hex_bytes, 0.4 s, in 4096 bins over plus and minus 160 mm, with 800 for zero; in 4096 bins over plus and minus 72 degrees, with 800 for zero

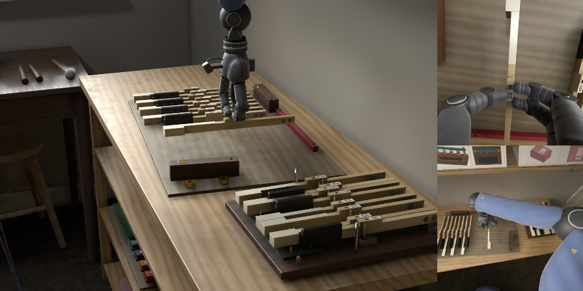R 37 633 1778, 0 100 1, -25 -1 97, 6, tips 0 -15 159, 15 13 160, -15 13 161. Base. Camera 714, 0 37 93, 100 1 0

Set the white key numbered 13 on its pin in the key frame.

72925674680B8027E7FFF800800800800800800800800800800800800
